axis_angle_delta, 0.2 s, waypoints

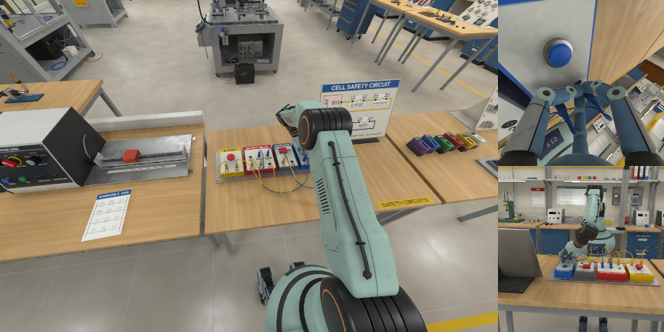R 522 -188 66, -42 -54 -73, -46 -57 68, 1, tips 0 -4 142, 10 4 145, -11 3 145. Base. Camera 44 200 716, 58 -8 -81, -14 -99 0

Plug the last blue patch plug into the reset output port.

position: 0.0 0.0 -0.1; rotation: 0.94 -0.11 -0.32 0.1; gripper: 0.0; thumb: 0.0 0.5 -0.2; index: -1.6 -0.7 -0.9; middle: 1.6 -0.6 -0.9
base: 0.0 0.0 0.0
